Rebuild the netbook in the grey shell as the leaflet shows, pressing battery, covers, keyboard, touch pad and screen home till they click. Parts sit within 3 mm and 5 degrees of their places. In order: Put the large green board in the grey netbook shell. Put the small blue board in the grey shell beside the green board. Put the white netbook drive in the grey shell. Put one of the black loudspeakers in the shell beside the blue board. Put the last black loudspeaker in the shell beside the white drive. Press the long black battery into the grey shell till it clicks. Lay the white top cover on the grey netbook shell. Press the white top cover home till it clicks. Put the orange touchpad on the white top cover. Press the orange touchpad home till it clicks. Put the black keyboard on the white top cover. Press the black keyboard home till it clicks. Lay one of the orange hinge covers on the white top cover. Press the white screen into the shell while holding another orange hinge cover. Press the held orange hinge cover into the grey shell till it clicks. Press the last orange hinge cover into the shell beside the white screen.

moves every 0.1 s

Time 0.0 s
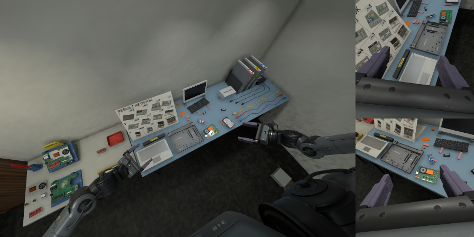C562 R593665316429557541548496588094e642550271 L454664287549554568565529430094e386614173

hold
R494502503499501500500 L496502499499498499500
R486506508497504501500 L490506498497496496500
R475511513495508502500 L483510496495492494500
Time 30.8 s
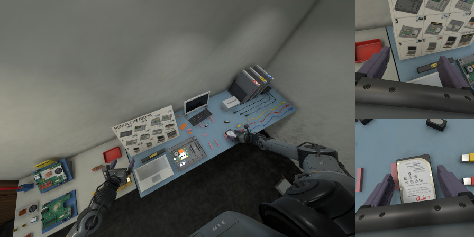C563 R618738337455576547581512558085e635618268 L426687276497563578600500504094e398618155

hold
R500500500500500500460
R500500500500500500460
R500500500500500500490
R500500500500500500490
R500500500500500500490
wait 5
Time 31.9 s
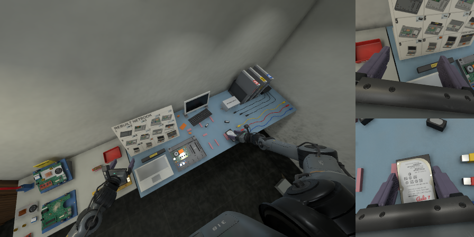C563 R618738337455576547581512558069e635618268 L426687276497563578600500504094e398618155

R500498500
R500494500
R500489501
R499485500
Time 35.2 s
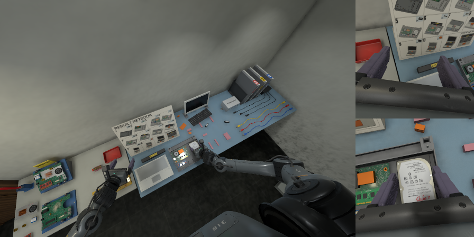C563 R538735310472579555589499546069e620636259 L425687276497563578600500504094e398618155

R500508500
R500506500
hold
hold
R500500500
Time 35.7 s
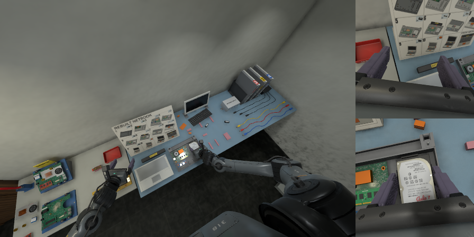C563 R538737310472579555589499546069e619637259 L425687276497563578600500504094e398618155

hold
R500500500500500500510
R500500500500500500503
hold
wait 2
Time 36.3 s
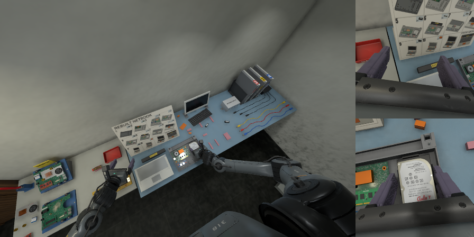C563 R538737310472579555589499546072e619637259 L425687276497563578600500504094e398618155

hold
hold
R500497500
R500494500
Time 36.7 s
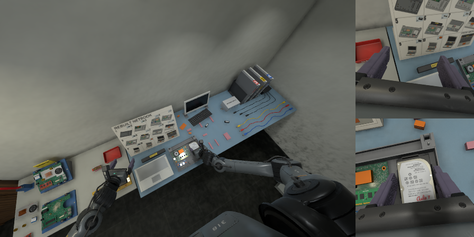C563 R538737310472579555589499546072e619637259 L425687276497563578600500504094e398618155

R500489500
R501485501500499500484
R507480509500497500500
R513478519500495500500
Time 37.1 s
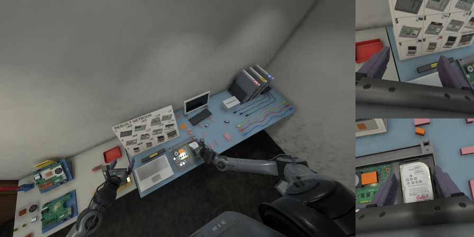C563 R539730312471579555588499547072e623633261 L425687276497563578600500504094e398618155

R521481532501492501500
R527486541501489501500
R531491544501487501500
R532492546501487501500
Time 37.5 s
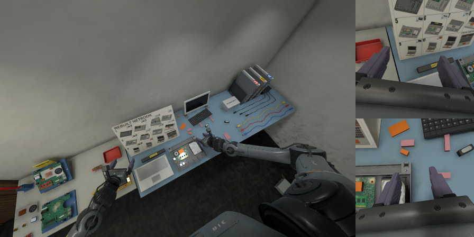C563 R550723329462577551580499561056e631621270 L426687277497563578600500504094e398618155

R532494544501487501500
R531494544501487501500
R530496543501488501500
R528499540501489501500
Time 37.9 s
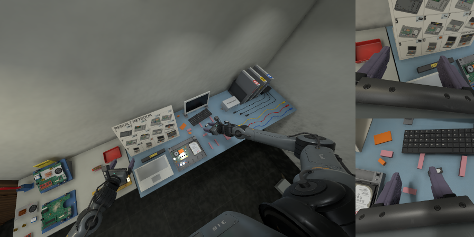C563 R564721348452576544566499575056e632614277 L426687276497563578600500504094e398618155

R520506528500492501500
R512511517500495501500
R505514507
R501512502
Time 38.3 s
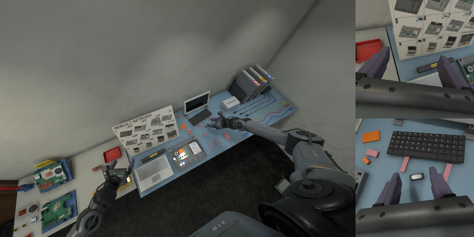C563 R571725357447575539559500580056e627617281 L426687276497563578600500504094e398618155

R500508500
R500505500
R500503500
R500502500
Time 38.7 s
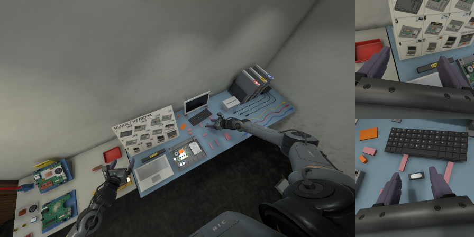C563 R571728357447575539560500580056e625619281 L426687276497563578600500504094e398618155

hold
hold
R500500500500499500500
hold
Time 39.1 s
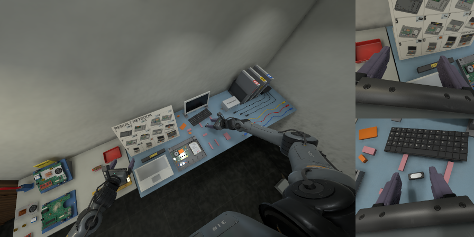C563 R571728357447575539559500581056e624619281 L426687276497563578600500504094e398618155

R500500500500500500500
R499501500
R495509503
R490517506
R489518506
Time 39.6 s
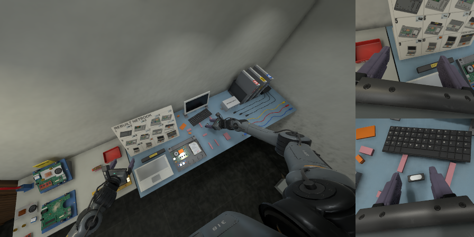C563 R568732359447575539559500581056e620622283 L426687276497563578600500504094e398618155

R494516504
R498513503
R500511501
R499506500
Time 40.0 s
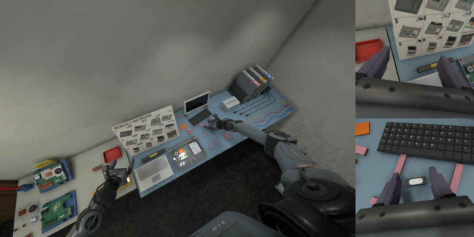C563 R567738360447575539559500581056e613627284 L425687276497563578600500504094e398618155

hold
hold
R501500500500500500460
R500500500500500500460
R500500500500500500460
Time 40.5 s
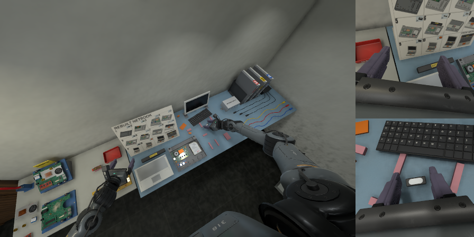C563 R567738360447575539559500581056e612627284 L426687276497563578600500504094e398618155

hold
R500500500500500500460
R500500500500500500460
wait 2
R500498500
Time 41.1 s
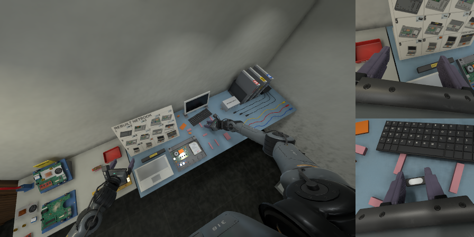C563 R567738360447575539559500581038e612627284 L426687276497563578600500504094e398618155

R500495500
R501490500
R500485498500501500500
R496479491500502500500
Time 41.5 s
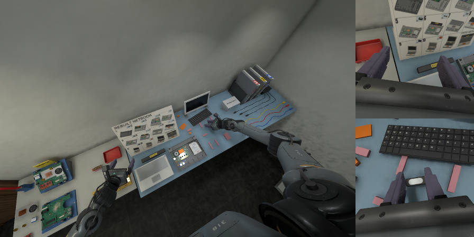C563 R567734360447575540560500580038e617624283 L426687276497563578600500504094e398618155

R490475481500503500500
R483479467500505501500
R477487455500508501500
R474494449500509500500e516501477
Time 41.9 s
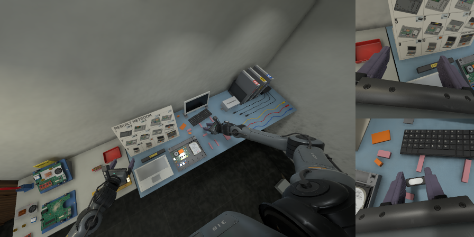C563 R560725346451575544566500575038e629618276 L426687276497563578600500504094e398618155

R473497448500509500500
R473498449500508501500
R473497449500508501500
R473498448500509500500
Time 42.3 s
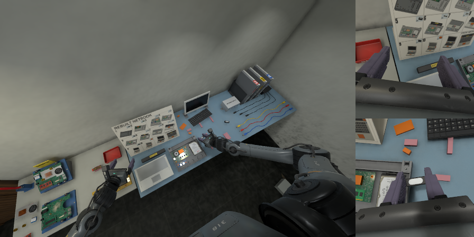C563 R548724323457575550576500566038e632622267 L426687277497563578600500504094e398618155

R474498448500509500500
R474498449500509500500
R475498450501509500500
R475501450501508500500
